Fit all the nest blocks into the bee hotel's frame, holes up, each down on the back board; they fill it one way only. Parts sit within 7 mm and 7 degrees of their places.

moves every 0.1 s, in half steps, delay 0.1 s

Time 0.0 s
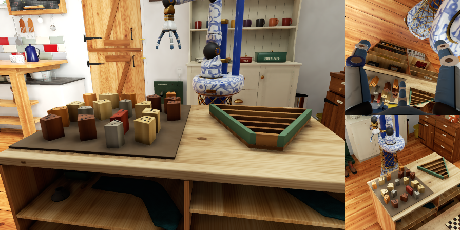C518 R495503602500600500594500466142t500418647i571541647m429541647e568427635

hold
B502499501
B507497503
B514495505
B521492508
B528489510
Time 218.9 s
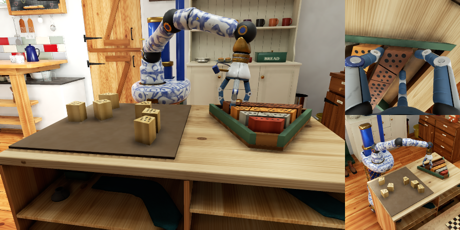C518 R555553447486598489524515596069t500447648i533519647m469519648e502476505

R498498499t500502500
R498480499t500504498
R497460501t500505496
R491456504498510499500t500503496
R478464509497526496500t500501498m500500499
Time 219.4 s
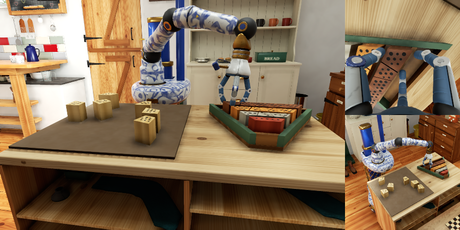C518 R554547447486598488525515596065t500451646i532519647m469518648e501472506

R454480519493548492500t500499501m499500499
R434492527490570488500t500498502
R419498535489588487500m498501499
R411500537489596486500e437430540
R406498539490600484500i501500500e440434546
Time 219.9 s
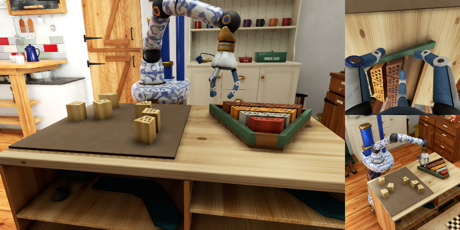C518 R538544453488598487576518562067t500450646i532519647m468519647e486454514

R404498538490602484500
R407498537490602484500
R407500537490602484500
R407500537492602485500
R407498537493600483500
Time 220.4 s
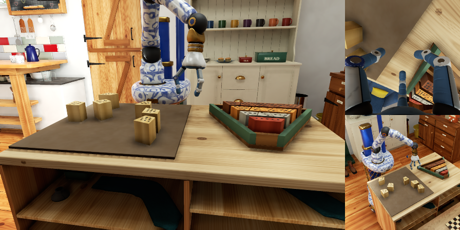C518 R513544464491599486596504471068t500450646i533518647m467519647e476439530

R407498537493600483500
R406500539493602483500
R407500537495602484500
R407498537496600482500
R405498537496600482500
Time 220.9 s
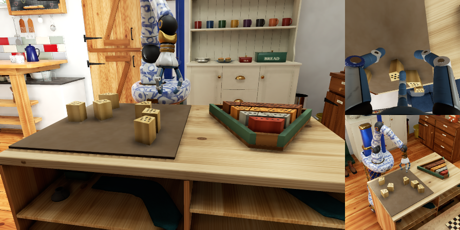C518 R487544474495599485531488406068t500450646i533518647m467519647e471431546

R407500537496600482500
R407500537496600482500
R407500537498600483500
R407500537498600483500
R407500537498600481500
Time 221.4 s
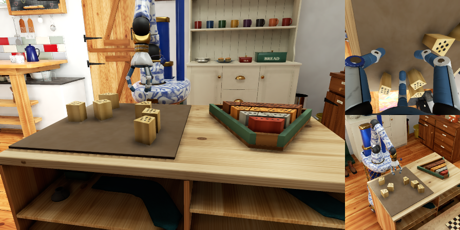C518 R462544485498599484439487422068t500450646i533518647m467519647e467428557

R407498537498600481500
R407498537500600482500
R407500537500600482500
R407500537501600480500
R411500537503596481500
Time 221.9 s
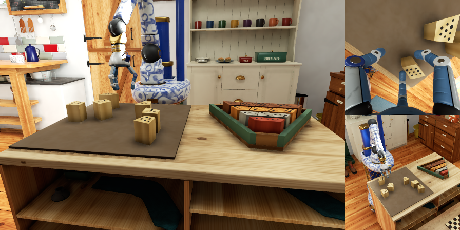C518 R437544495502599483400503507068t500450646i533518647m467519647e463428560

R418500532502586483500
R436500523502566487500
R458502517501546494500
R479504510501524498500
R494506504
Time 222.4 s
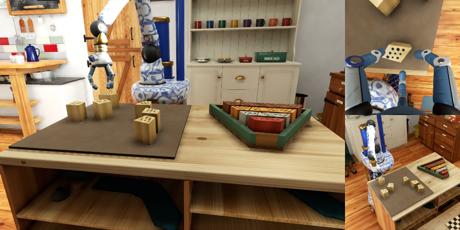C518 R420544502503598483425514565068t500450646i533518647m467519647e459429558

R498508499
R500508500
R500504500500500500500
R500502500
hold
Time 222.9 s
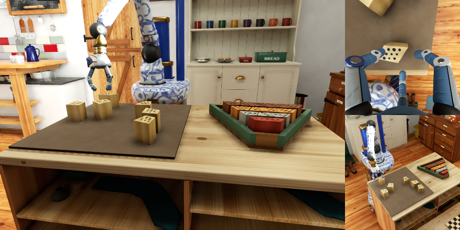C518 R419545502503598483426514566068t500450646i533518647m467519647e458429557

hold
hold
Rt500486500i492496502m509495501
Rm507496502
Rt500487500i493496502m508495502
Rt500491500i490494500m509494500
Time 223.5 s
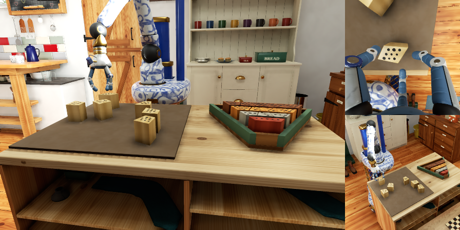C518 R419546502503598483426514566066t500436647i526515649m474515649e458429557

Rt500492500i489494499m511494499
Rt500493500i489494498m512493498
Ri491495498m509495498
hold
hold
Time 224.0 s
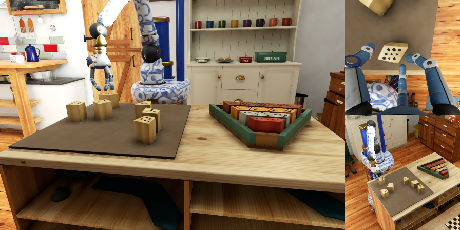C518 R419546502503598483426514566052t500427647i513508647m487508647e458429557

hold
R502506501
R501516503
R501526503
R502532501
R503530499
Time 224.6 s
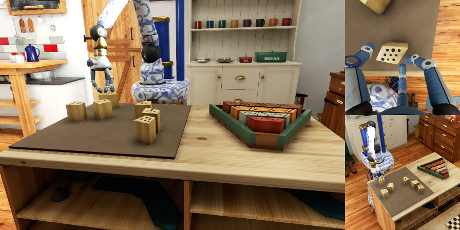C518 R419551502503599483426514565051t500427647i512507646m488507647e456430554

R502522496
R504512497
R504504497
R504500497
hold
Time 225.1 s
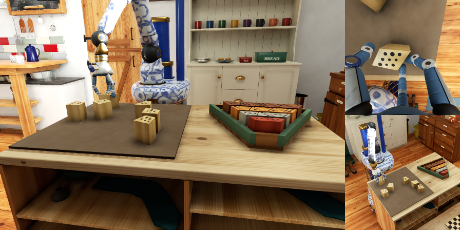C518 R420554502503598483426514566051t500427647i512507646m488507647e455431551

hold
hold
Rt500516500
hold
Rt500514500
Rt500509499
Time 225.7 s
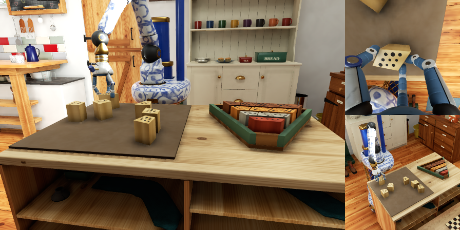C518 R420554502503598483426514565043t500440647i512508647m488508647e455431551

Rt500512499i500498500m501498500
Rt500514499i499496500m501496500
Rt500516499i499494500m501494500
Rt500516500i499492499m501491499
Rt500517500i499489497m501489497
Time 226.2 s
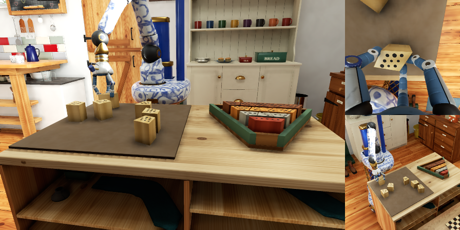C518 R420554502503598483426514565042t500443646i512509648m488509648e455431551

Rt500516501i499487496m501487496
hold
hold
R511480497500488500500
R526454493500474500500
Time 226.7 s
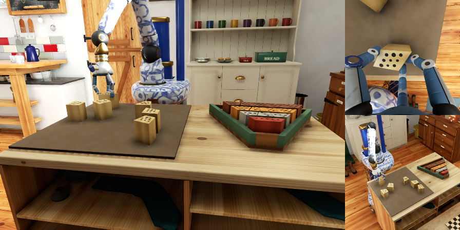C518 R421552501504598483424514563042t500442647i512507647m488508647e456430553

R550422490500450500500
R572404487500428500500
R589420485501412498500
R596448484501402498500
R597476482501396498500
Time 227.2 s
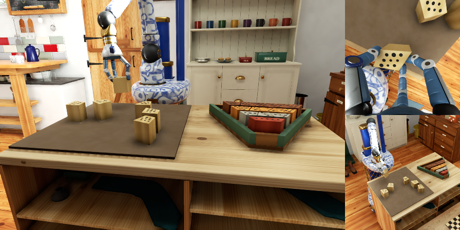C518 R441533498513599489401513501042t500442647i512507647m488508647e465427565

R598492485502394496500
R596500484502396496500
R596500484501396498500
R592500487501396498500
R591500486502398496500
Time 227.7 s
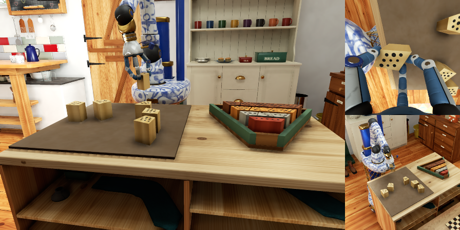C518 R467532494516599506444514418042t500442647i512507647m488508647e467428559

R587502484502396496500
R585502483501398498500
R583500482501398498500
R583498482501398498500
R583500479501398498500
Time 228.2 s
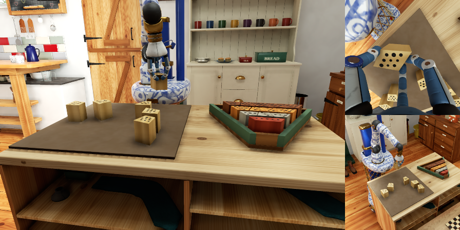C518 R490532490503598519537516409042t500442647i512507647m488508647e471431547

R582500477501398498500
R581500474500400500500e519522449
R582500472500400500500
R583500471500398500500
R584500469500398500500
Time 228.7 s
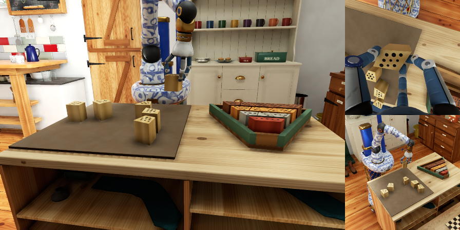C518 R514532481484598513598517489042t500442647i512507647m488508647e477437534

R586500468498398499500
R587500466498398499500
R589500467498398499500
R590500465498398499500
R589502467498404499500
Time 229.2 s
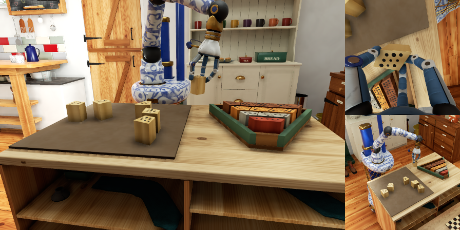C518 R535533473480598497571517568042t500442647i512507647m488508647e487446523

R583508471498412499500
R563524478496432498500
R541538485496454498500
R522536493498476499500
R506528496
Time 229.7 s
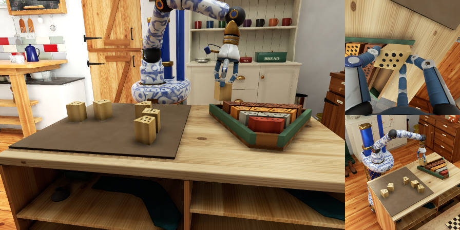C518 R551539467484598486525517595042t500442647i512507647m488508647e494454517

R498516499
R497508501
R500504500
R500502500
hold
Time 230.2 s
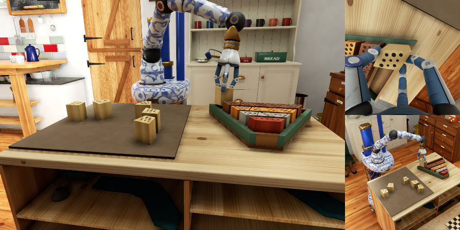C518 R551542467485598486525518595042t500442647i512507647m488508647e495455516

hold
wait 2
R502500501498500499500
R504502502494500499500
R504504502493500501500
R504504502
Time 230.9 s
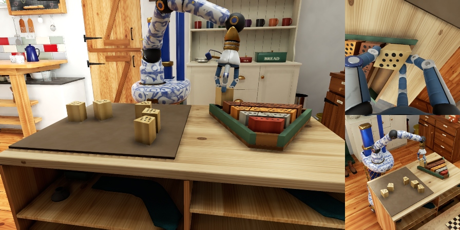C518 R551543467485597483525521595042t500442647i512507647m488508647e495454517

R500506500
R498508499
R497506501
R497504505
R497504505
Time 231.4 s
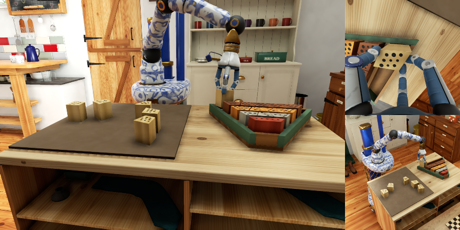C518 R551545467484597482525521595042t500442647i512507647m488508647e495455517

R498504504503500499500
R498506499505500498500
R498508495507500499500
R499508493508500497500
R498508495508500497500
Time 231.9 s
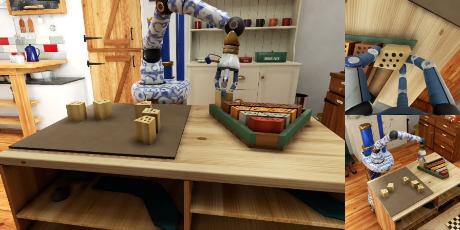C518 R551547467486598488525515596042t500442647i512507647m488507647e495457515

R498508495506500496500
R498510495505498498500
R497510496504500500500
R498510499503500499500
R498510499
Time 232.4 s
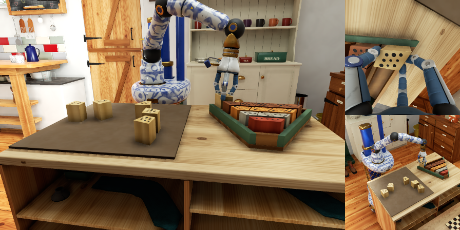C518 R551550466487599492525511596042t500442647i512507647m488508647e494459512

R498510499
R497510501
R497508501
R498504499
hold
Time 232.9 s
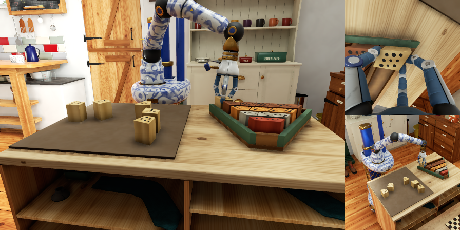C518 R550552466487599492525511596042t500442647i512508647m488508647e494460511

hold
hold
Rt500504499i508505499m492505499
Rt500506499
Rt500507499
Rt500508499i509502498m492503498
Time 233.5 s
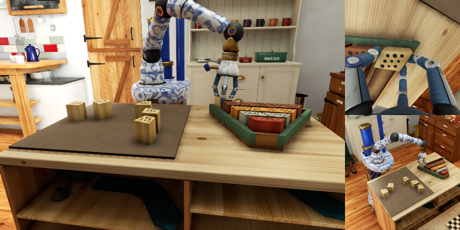C518 R550552466487599492525511596050t500444646i518513646m481512646e494460511

R501500503i509502498m491502498
R501500503t500505500i511502499m489502499
Rt500503502i515505502m486507502
Rt500501503i512507503m492506503
Rt500500503i505505503
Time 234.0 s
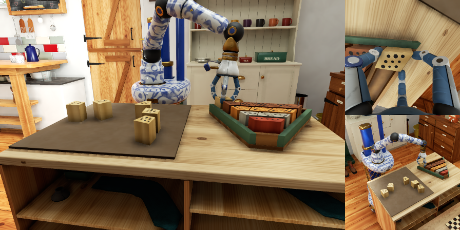C518 R550552466487599492525511596072t500444647i534517646m467518647e494460511

Rt500499502i499503501
Rt500499500i497500500
Rt500500498
R500496500t500501495
R498478499500504500500t500503494
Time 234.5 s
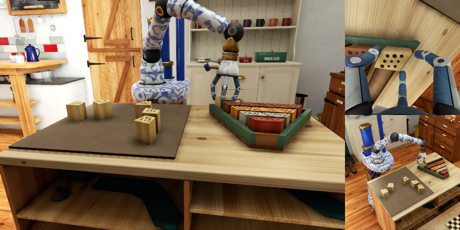C518 R550552466487599492525511596074t500442647i533520647m466520648e494460512

R494458495499508497500t500504494
R479450485496524494500t500504498
R464454470493542487500t500500503
R449472456492564480500i501500500
R436490445492580476500t500498504m500500499
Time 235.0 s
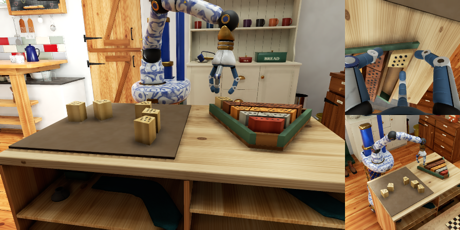C518 R543541460494599490554511583072t500445645i533520647m466520648e487454515

R426498437494590472500
R425498437497592471500i501500499
R426498437499592470500
R426500437503592468500
R425500437506590467500
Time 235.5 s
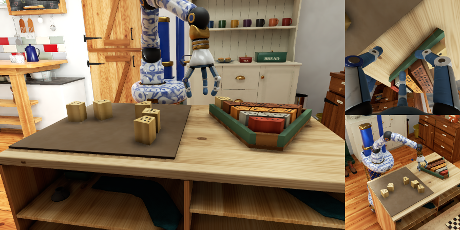C518 R522541441513598486599487503074t500444647i534519646m466520647e475451515

R425500437510590467500
R426500437513588466500
R425500437516588465500
R425500437518588464500
R425500437521586464500
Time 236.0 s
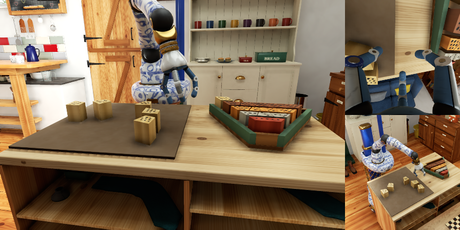C518 R504541425529594482566467433074t500444647i534520646m466520647e464456511

R424500438526584462500
R424500438529584461500
R425500437531582462500
R426502437532578460500
R431504442533572463500
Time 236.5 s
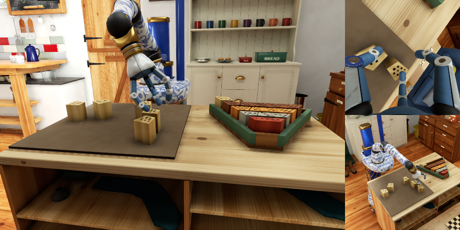C518 R484541408546586478486482403074t500444647i534520646m466520647e454470502

R438506450531564466500
R456514464524546476500
R472520476514528485500
R488518489506514492500
R496510495
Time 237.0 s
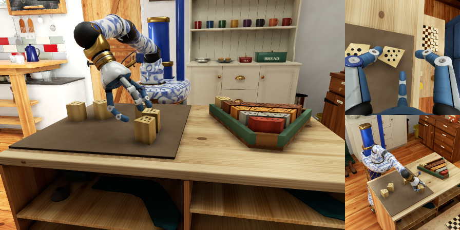C518 R474545400553581475450507414074t500444647i534520646m466520647e450487496

hold
R500502500
hold
R500500500
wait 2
Rt500490500i490495500m509494500
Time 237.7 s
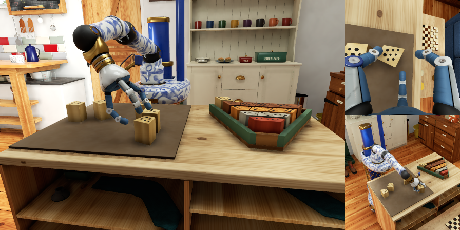C518 R474545400553581475449507414074t500444647i534520646m466520647e450487496

Rt500489500i493496503m507496503
Rt500489500i493496503m507496503
Rt500491500i493496502m507496502
Rt500493500i490494500m510494500
Ri489494499m512493499
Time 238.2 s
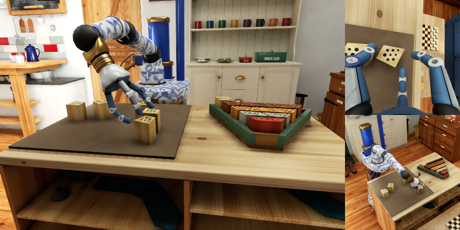C518 R474545400553581475449507414068t500429647i524514649m477514649e450487496

Ri489493498m512493498
Ri490494498m510494498
hold
Rm503498499
hold
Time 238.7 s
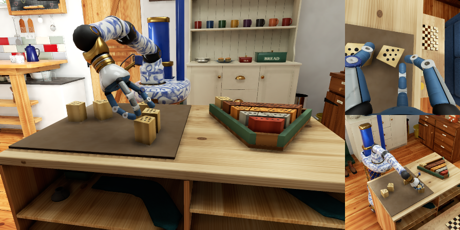C518 R474545400553581475449507414048t500427647i510506647m490506647e450487496

hold
R500502500
R501506498
R502510496502500501500
R501510498
R500510500
R500510500
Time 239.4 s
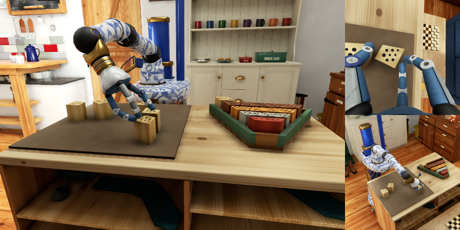C518 R474547399553581476449507414048t500427647i510506647m490506647e451489495

R500512500
R500512500
R500510500
R500510500
R500510500
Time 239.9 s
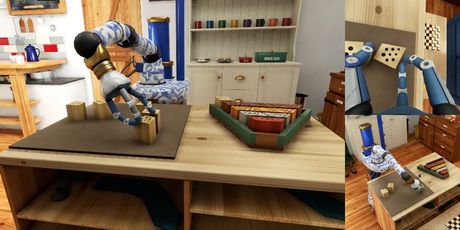C518 R474551399553581476449507414048t500427647i510506647m490506647e451490495

R499510502
R501510503
R501510503
R502510501
R501508503
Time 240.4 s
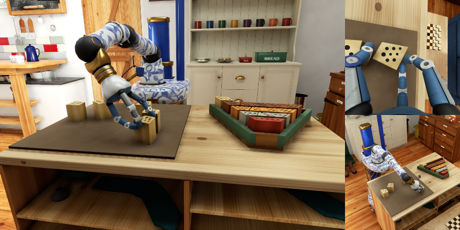C518 R474554399553581476449507414048t500427647i510506647m490506647e450490495

R502504505
R503500504
hold
hold
hold
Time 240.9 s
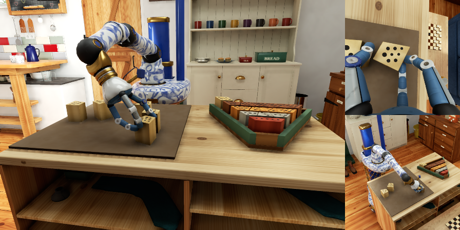C518 R475554400553581476449507414048t500427647i510506647m490506647e450489495

Rt500515500
hold
Rt500515500
Rt500511499
Rt500514498i500499499m500498499
Rt500517498i500497499m500497498
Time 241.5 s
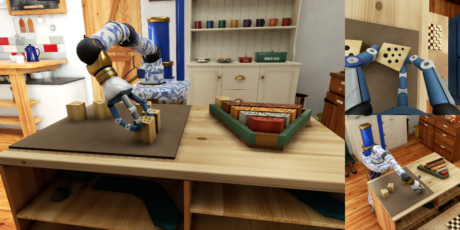C518 R475554400553581476449507414041t500441646i510508647m490508647e450489495

Rt500518498i500494498m500494497
Rt500518499i500491497m500490496
Rt500517500i500488496m500487496
hold
hold
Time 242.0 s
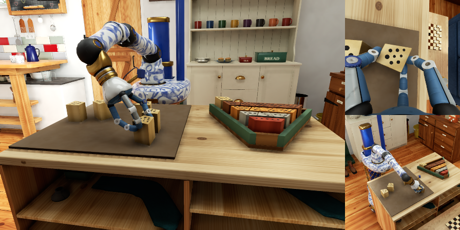C518 R475555400553581476449507414040t500443646i510509646m489509646e450489495

R499478502
R501452503499498502500
R507420513499490502500
R519402525500480500500
R535416550501460498500
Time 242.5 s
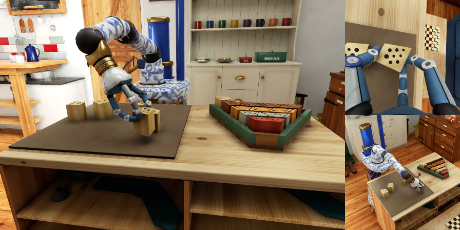C518 R476542402554581478454506412040t500443646i510508646m489508646e451483497

R548444572503442499500
R555474589503428499500
R560492598503418499500
R560500598504414500500
R557500595504414500500
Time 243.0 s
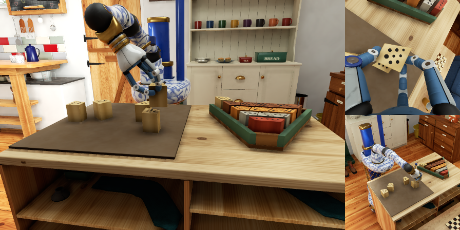C518 R489532424557581513512507401040t500443646i510508646m489508646e457480497

R552502592504414500500
R549500588504414502500
R547500583504414502500
R546500577504414502500
R541502568504416502500
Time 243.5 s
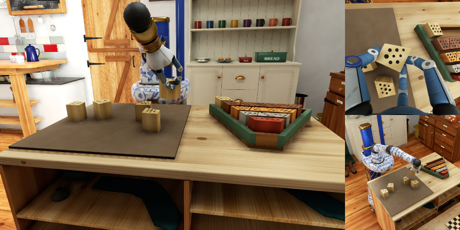C518 R502532448529581550579509439040t500443646i510508646m489508646e471478497

R541502564504414502500
R541500557503414504500
R542500549503414504500
R543500543501414503500e561486518
R544500536501416503500
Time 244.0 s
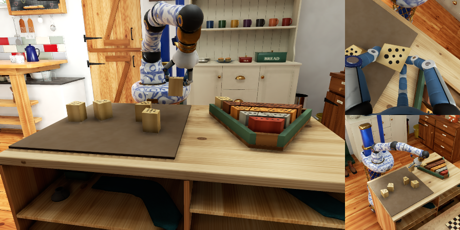C518 R513533464478580555597512521040t500443646i510508646m489508646e488474501

R548500529501416503500
R551500524499416502500
R553500518499416502500
R554500512499420502500
R553500507497428501500
